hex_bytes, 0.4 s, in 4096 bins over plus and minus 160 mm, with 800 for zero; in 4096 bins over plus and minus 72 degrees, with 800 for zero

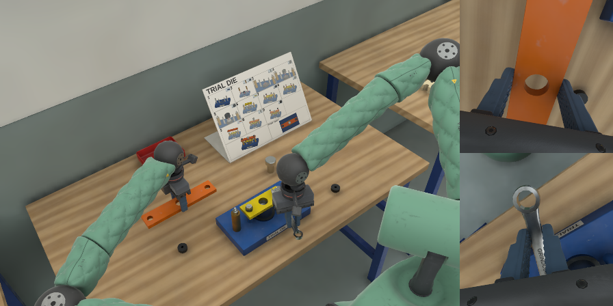R 122 1031 796, 3 100 -8, -97 1 -24, 16. L -234 1047 908, 0 100 0, 57 0 -82, 52. Base. Camera 1147, -4 68 73, 100 7 0

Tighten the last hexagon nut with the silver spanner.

78CABE7F87C3802A77FFC7F78008028008008009EC800800800
